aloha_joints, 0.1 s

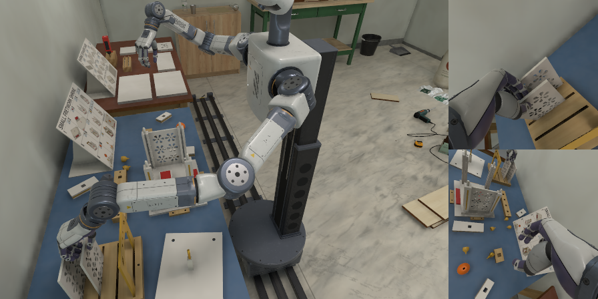R joints 52 67 -18 98 97 -94 -25, 499 -380 388, 0 0 -100, 64 77 0, 42, tips 15 18 124, 24 75 126, 6 75 125, -10 40 66, -22 40 59. L joints 65 38 -47 48 61 -57 -6, 756 404 188, 3 0 -100, -99 12 -3, 12, tips 15 -34 124, 21 -61 125, 4 -61 126, -12 -60 122, -27 -63 110. Torso joints 765. Base. Camera 476 942 895, -18 -76 -63, -97 24 -1
[1.134, 0.658, -0.819, 0.841, 1.070, -0.994, -0.112, 0.12, 0.015, -0.034, 0.124, 0.021, -0.061, 0.125, 0.004, -0.061, 0.126, -0.012, -0.060, 0.122, -0.027, -0.063, 0.110, 0.909, 1.163, -0.320, 1.715, 1.695, -1.638, -0.430, 0.44, 0.015, 0.018, 0.124, 0.024, 0.075, 0.126, 0.006, 0.075, 0.125, -0.010, 0.040, 0.066, -0.022, 0.040, 0.059, 0.765, 0.000, 0.000, 0.000]

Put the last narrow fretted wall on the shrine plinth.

[1.128, 0.657, -0.818, 0.837, 1.069, -0.987, -0.115, 0.10, 0.015, -0.033, 0.124, 0.021, -0.060, 0.125, 0.004, -0.060, 0.126, -0.012, -0.057, 0.122, -0.027, -0.059, 0.110, 0.909, 1.163, -0.320, 1.715, 1.695, -1.638, -0.430, 0.44, 0.015, 0.018, 0.124, 0.024, 0.075, 0.126, 0.006, 0.075, 0.125, -0.010, 0.040, 0.065, -0.021, 0.040, 0.058, 0.765, 0.000, 0.000, 0.000]
